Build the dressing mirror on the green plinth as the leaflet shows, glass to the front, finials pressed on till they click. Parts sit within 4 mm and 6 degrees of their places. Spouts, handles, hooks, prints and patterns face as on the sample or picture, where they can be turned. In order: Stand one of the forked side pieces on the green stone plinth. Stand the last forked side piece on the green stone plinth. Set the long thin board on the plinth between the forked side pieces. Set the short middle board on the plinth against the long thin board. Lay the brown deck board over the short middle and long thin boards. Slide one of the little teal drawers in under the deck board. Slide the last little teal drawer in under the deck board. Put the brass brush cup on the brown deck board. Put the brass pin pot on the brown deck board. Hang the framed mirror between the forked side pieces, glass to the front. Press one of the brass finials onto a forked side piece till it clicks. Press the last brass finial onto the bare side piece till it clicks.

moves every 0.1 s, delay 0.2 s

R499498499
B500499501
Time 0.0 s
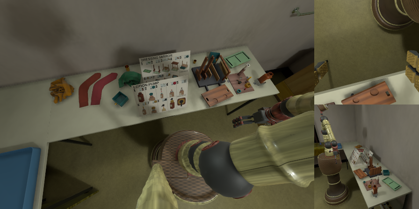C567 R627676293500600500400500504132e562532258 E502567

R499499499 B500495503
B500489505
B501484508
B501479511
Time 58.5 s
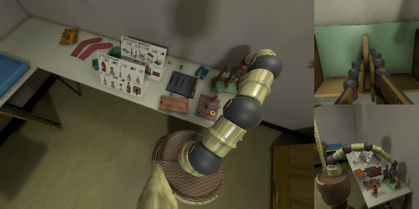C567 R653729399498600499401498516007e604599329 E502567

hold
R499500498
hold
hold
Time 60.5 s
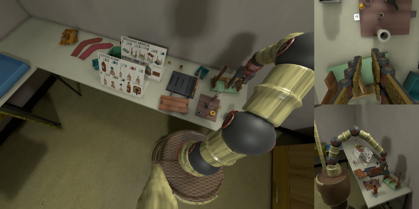C567 R632693369500600502409499541019e584555303 E502567

R456504493500519500540
R457504493501519500540
R457505493501518500540
R457504493501518500540
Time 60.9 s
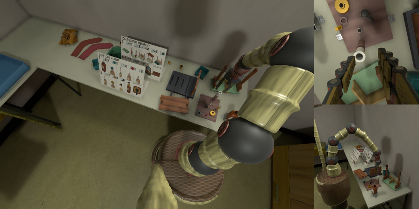C567 R614694365501600503423499564047e575550300 E502567

R457504493500519500539
R457504493500519500500
R457504493500519499500
R457504493501519499500
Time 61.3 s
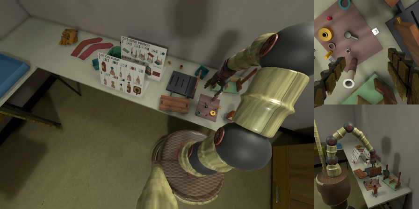C567 R596697363503600503444499583083e566548298 E502567

R457504493501518500500
R458505493500518500500
R458507493500519500500
R458512493500519500500
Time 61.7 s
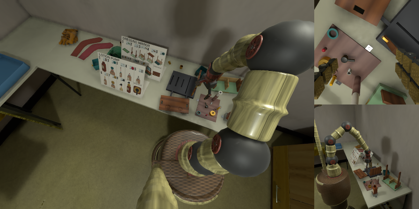C567 R580699361505600503465499594104e558546297 E502567

R459516493500519500500
R461525493500518500500
R464533494500516500500
R472542495500512500500
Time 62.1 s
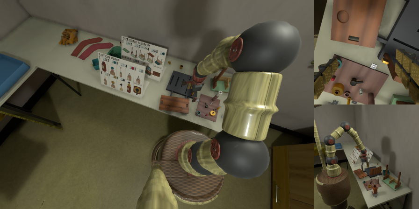C567 R560704358507600501496500600104e550548299 E502567

R481545497501509500500
R491540497501505501500
R497530497
R501515498
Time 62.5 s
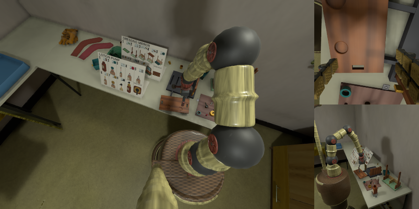C567 R548721356508600499515500599104e543559310 E502567

R501504499
hold
hold
hold
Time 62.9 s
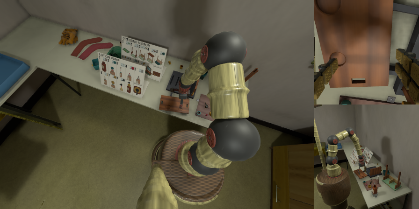C567 R547730356508600499516500599104e543565314 E502567

hold
R503499499
hold
R502498498
hold
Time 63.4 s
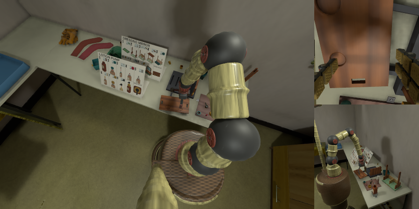C567 R547730356507600500516499599104e543565315 E502567

hold
R502506499
R503513500
R503514499
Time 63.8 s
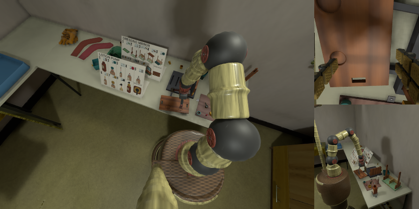C567 R547730356507600500516499599104e543565315 E502567

R502510500
R501504499
Re498502509
hold
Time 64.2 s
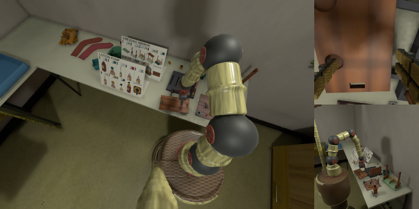C567 R548735356507600499516500599104e544569318 E502567

hold
hold
R501499499500500500460
R501499499500500500460
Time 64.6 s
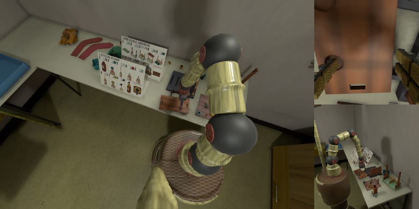C567 R548736356507600499516499599104e544569319 E502567

R500499499500500500460
hold
R501498499500500500460
R501498499500500500460
R501499499500500500490
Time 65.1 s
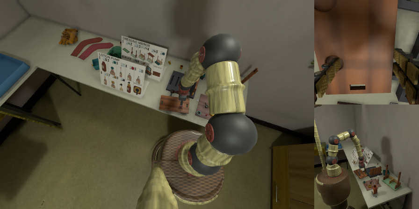C567 R548736356508600499516500599094e543569319 E502567

R501499499500500500490
R501499499500500500490
hold
R501498499
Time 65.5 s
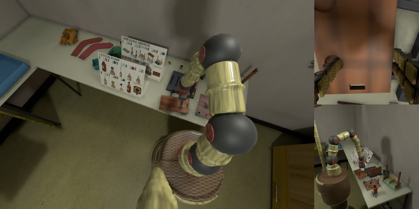C567 R548736356508600499516500599093e543569319 E502567

R501496499
R501491499
R500486499
R500482499
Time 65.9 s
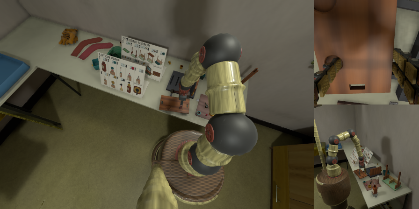C567 R548735356508600499516500599093e543569318 E502567

R501479499
R501482500
hold
R501497499
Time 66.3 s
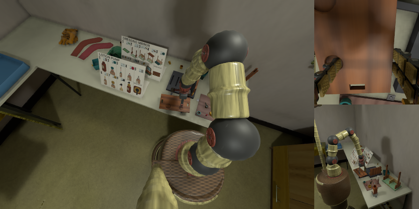C567 R548728356508600499516499599093e543564315 E502567

hold
hold
R501485499
R503470499
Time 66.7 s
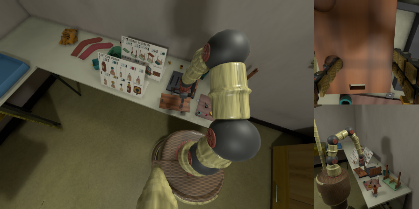C567 R548727356508600499516500599093e543563314 E502567

R508456501
R515450503
R523448506
R530452509
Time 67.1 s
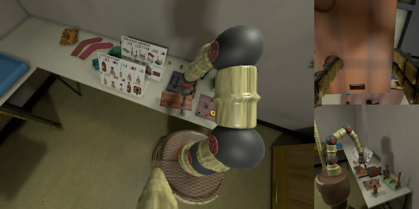C567 R550715356508600500516499599093e544555307 E502567

R538458511
R543463513
R547468514
R550473514
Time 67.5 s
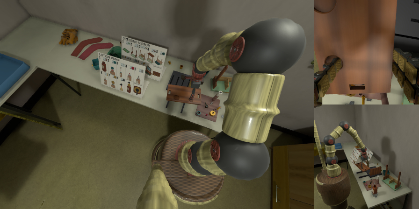C567 R563696361507600499516499599093e550546297 E502567

R551476514
R551476514
R551476514
R551476514
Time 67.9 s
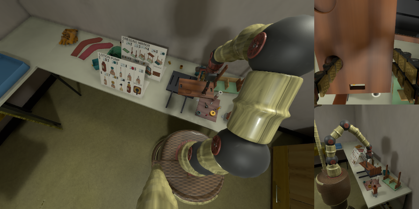C567 R583685366507600499516500599093e557543294 E502567

R551476514
R551476514
R550476514500499500500
R550476514
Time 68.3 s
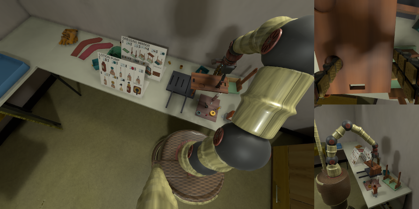C567 R604676372507600499516500599093e564543296 E502567

R549476514
R549476514
R548476514
R549477515
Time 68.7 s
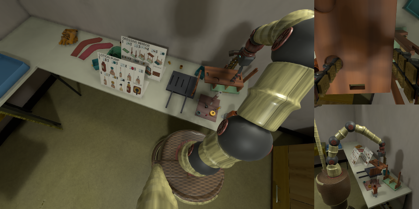C567 R625667378507600499515500599093e573546299 E502567

R549481516
R549486519
R546495524
R543506528
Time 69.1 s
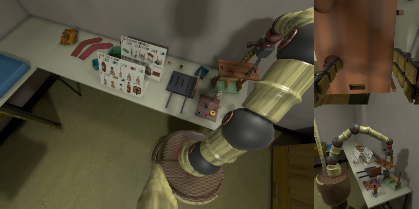C567 R646659385507600499515500599093e583552304 E502567

R535519531
R527528530
R515529523
R506523514
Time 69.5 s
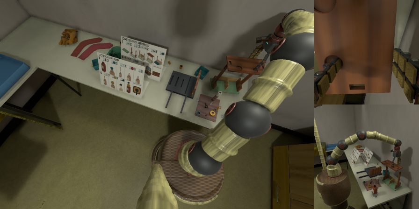C567 R664664397507600498515501599093e595567315 E502567

R500510505
hold
R498497498
hold
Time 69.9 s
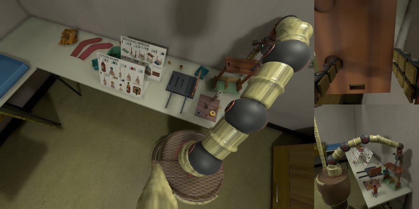C567 R667673402508600499515500599093e599577321 E502567

hold
hold
R497497499
R496496498
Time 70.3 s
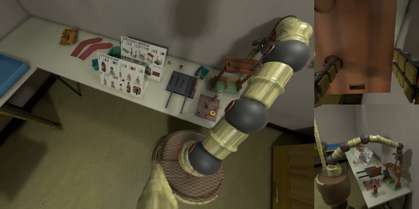C567 R667673403508600499515500599093e600577322 E502567

hold
hold
hold
hold
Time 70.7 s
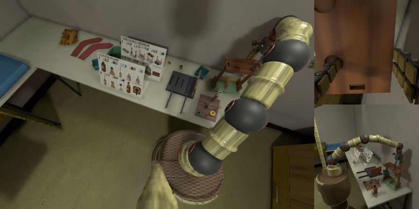C567 R667673403508600499515500599093e599577322 E502567

R498499498
R498501497
R498503497
R499503498
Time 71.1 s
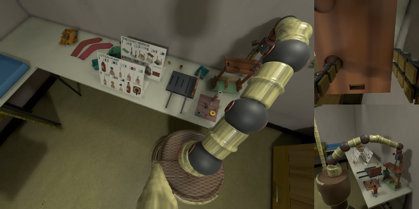C567 R666674403508600499515500599093e599577321 E502567

R499503499
R498503499
R498502498
hold
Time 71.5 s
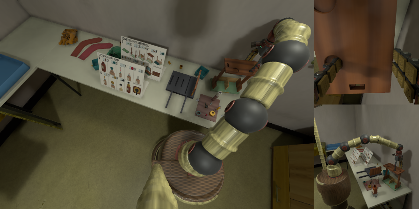C567 R667676403508600499515500599093e600578322 E502567

hold
hold
hold
hold
hold
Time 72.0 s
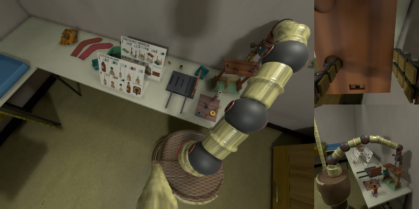C567 R666677402508600499515500599093e600578322 E502567

hold
R498497498
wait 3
R499504498
R499513498
R499525498
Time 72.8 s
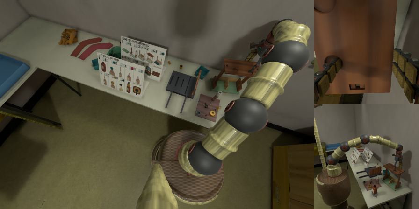C567 R666677402508600499515500599093e600578322 E502567

R499531499
R498534499
R498534499
R498534498
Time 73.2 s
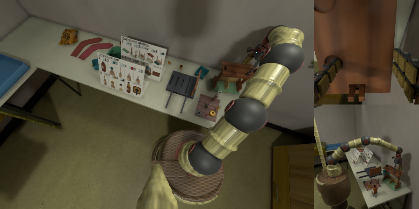C567 R667687402508600499515500599093e601582324 E502567

R499533498
R499533498
R499533499
R498530498
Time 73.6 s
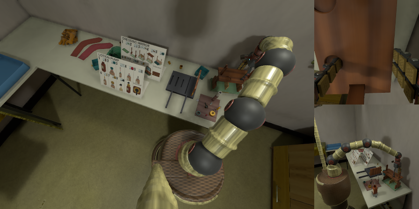C567 R666703402508600499515500599093e603590326 E502567

R498524499
R498516499
R499510499
R499506498
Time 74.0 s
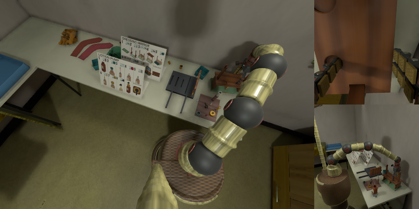C567 R666717402508600499515500599093e604597328 E502567

R499503498
R498502499
R498501499
hold
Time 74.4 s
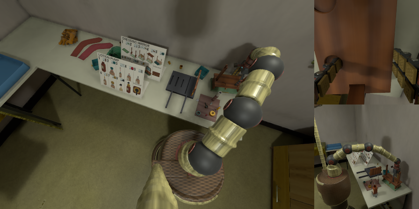C567 R666721402508600499515500599093e605600329 E502567

R499499498
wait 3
R499497499
hold
hold
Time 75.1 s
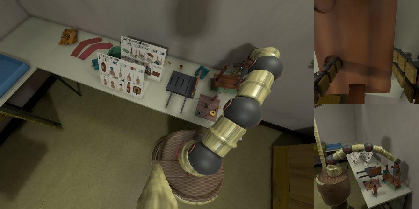C567 R667722402508600499515500599093e605601329 E502567

hold
R499498499500500500511
hold
hold
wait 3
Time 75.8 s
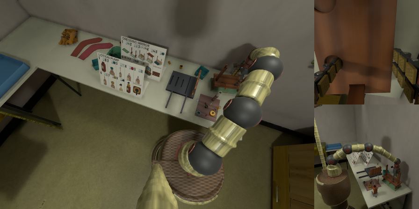C567 R667722403508600499515500599093e605601329 E502567

hold
hold
R498497498
R498489499500499500500
R497478500500497500500
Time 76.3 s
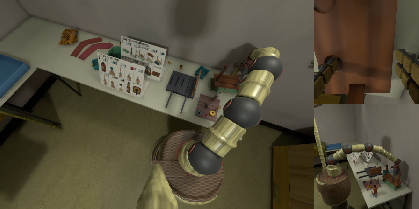C567 R667722402508600499515500599104e605601329 E502567

R491470505500489500500
R483470510500480501460
R478476514500474501460
R478484515500472501460
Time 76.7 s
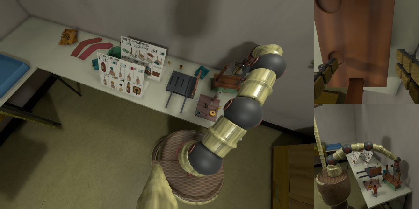C567 R665715403508600500508500600104e603596328 E502567

R478491514500472501500
R479493514500472501500
R478495514500472501460
R478496514500473501460
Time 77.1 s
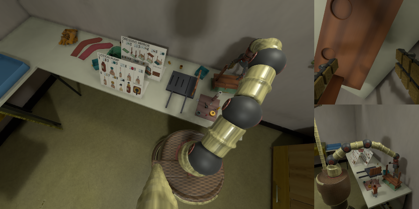C567 R657708410506600502469500595101e599592330 E502567

R477498514500473501460
R478498514500472501460
R478499514499472501460
R478499514499472501460
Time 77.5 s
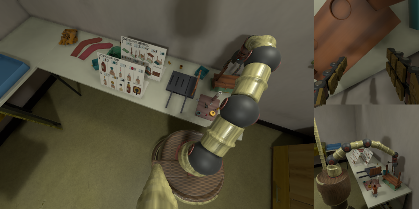C567 R648707416504600504433500575069e595592332 E502567

R478499514500472501468
R478499514500472501500
R478499514499473500500
R478500514499473500500
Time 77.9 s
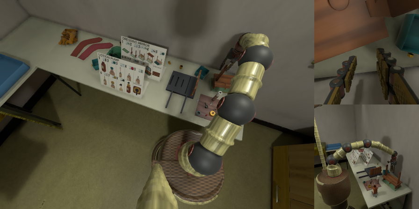C567 R639708423501600503409500541033e592594336 E502567

R477500514499472500500
R478500514500472500500
R478502514500472500500
R478503513499472500500
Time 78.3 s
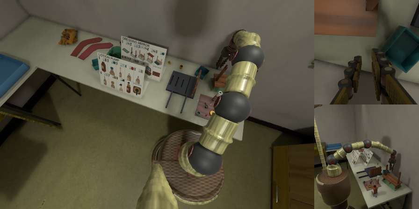C567 R630708429500600502400500502019e588598340 E502567

R479506514499472500500
R478507514500472500500
R478513514500473500500
R478518513500473500500
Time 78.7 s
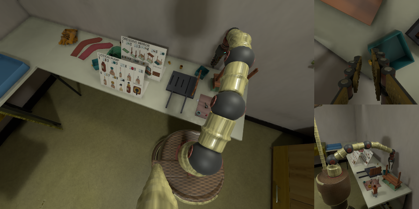C567 R621710436499600500408500461019e584603344 E502567

R484523509500479500500
R490523505500488499500
R495515501500495499500
hold
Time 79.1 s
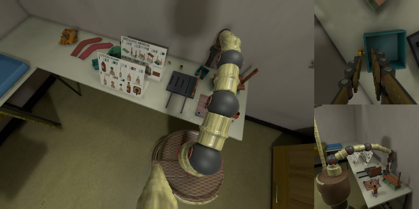C567 R614718442500600499428499430019e580612348 E502567

R499497498
hold
R499500498
R499506499
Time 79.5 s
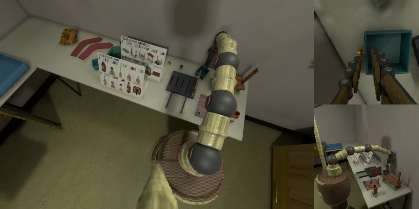C567 R612723442500600499432500427019e580616349 E502567

R500514499
R500515498
R500511498501500500500
R499508498
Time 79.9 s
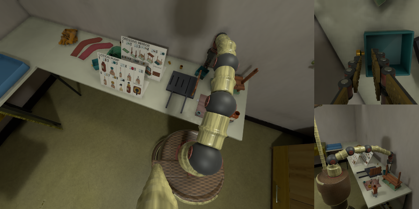C567 R613726443500600499432499427019e580619350 E502567

R498507498
R498505498
hold
hold
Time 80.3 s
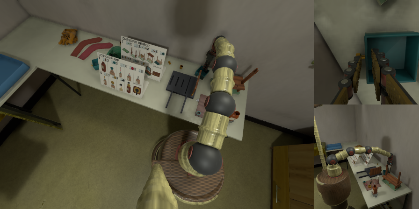C567 R613731443500600499432500427019e580622350 E502567

R499497498500500500481
hold
hold
hold
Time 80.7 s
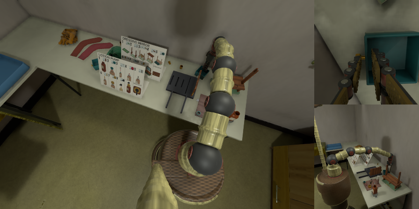C567 R613732443500600499432500427019e580623350 E502567

hold
hold
hold
hold
